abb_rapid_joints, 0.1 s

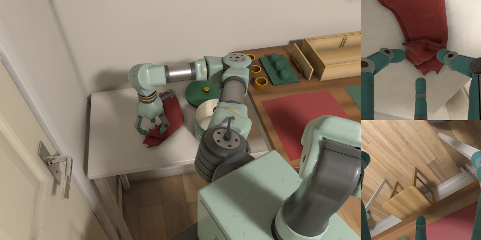R joints 89 4 -78 107 -133 127 148, 379 59 154, 0 0 -100, 0 100 0, 142, tips 0 -82 147, 71 41 147, -71 41 147. L joints 77 42 100 120 61 114 105, 34 597 47, 0 0 -100, 57 -82 0, 52, tips 0 34 147, 29 -17 147, -29 -17 147. Torso joints 292. Base. Camera -197 -73 884, 30 58 -75, 87 -50 -4
T_ROB_R: MoveAbsJ [88.8,4.4,-78.1,107.2,-132.8,127.1,147.8], vmax, fine, tool0;
T_ROB_R: g_MoveTo 142.1;
T_ROB_R: Set_thumb [0.0,-81.8,146.7];
T_ROB_R: Set_index [70.7,40.8,146.7];
T_ROB_R: Set_middle [-70.7,40.8,146.7];
T_ROB_L: MoveAbsJ [77.2,41.8,100.4,119.7,61.3,114.4,104.8], vmax, fine, tool0;
T_ROB_L: g_MoveTo 51.6;
T_ROB_L: Set_thumb [0.0,34.1,146.6];
T_ROB_L: Set_index [29.1,-16.9,146.5];
T_ROB_L: Set_middle [-29.1,-16.9,146.7];
Set_torso [291.5];
Set_base [0.0,0.0,0.0];

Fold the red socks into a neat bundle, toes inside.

T_ROB_L: MoveAbsJ [80.6,42.7,97.6,121.4,59.2,113.3,97.8], vmax, fine, tool0;
T_ROB_L: g_MoveTo 51.4;
T_ROB_L: Set_thumb [0.0,34.2,146.6];
T_ROB_L: Set_index [29.1,-17.0,146.4];
T_ROB_L: Set_middle [-29.0,-16.9,146.6];
Set_base [0.1,-0.1,0.0];
